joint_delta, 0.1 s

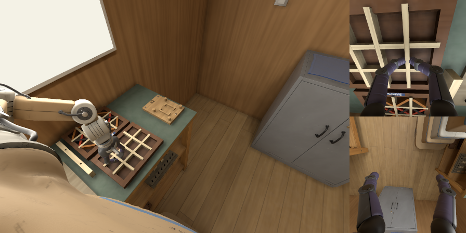R joints -15 133 18 136 -56 26 67, 263 -375 343, 0 0 -100, 0 100 0, 126, tips 0 -74 146, 0 74 147. L joints 17 72 -56 107 -55 -27 107, 223 432 28, 5 -2 -100, -100 4 -5, 4, tips 0 10 145, 0 -10 146. Torso joints 624. Base. Head 31 49. Camera 81 41 691, 56 34 -75, 52 -85 0

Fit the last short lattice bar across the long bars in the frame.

R501501501499500502500500 L509499487494506502497504t500503500i500497500 B500500500
